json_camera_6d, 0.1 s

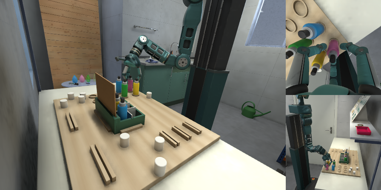R -78 -86 809, -14 94 32, 59 -18 79, 42, tips 0 -29 152, 26 15 153, -25 15 153. Base. Camera 1158, 8 -93 -35
{"arm": {"position": [-0.078, -0.086, 0.809], "rotation": [-0.796, -0.304, 0.524, 0.588, -0.182, 0.788], "gripper": 0.042, "thumb": [0.000, -0.029, 0.152], "index": [0.026, 0.015, 0.153], "middle": [-0.025, 0.015, 0.153]}, "base": [0.000, 0.000, 0.000]}

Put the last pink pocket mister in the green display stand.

{"arm": {"position": [-0.078, -0.085, 0.809], "rotation": [-0.796, -0.304, 0.524, 0.588, -0.181, 0.788], "gripper": 0.032, "thumb": [0.000, -0.024, 0.152], "index": [0.021, 0.012, 0.153], "middle": [-0.020, 0.012, 0.153]}, "base": [0.000, 0.000, 0.000]}
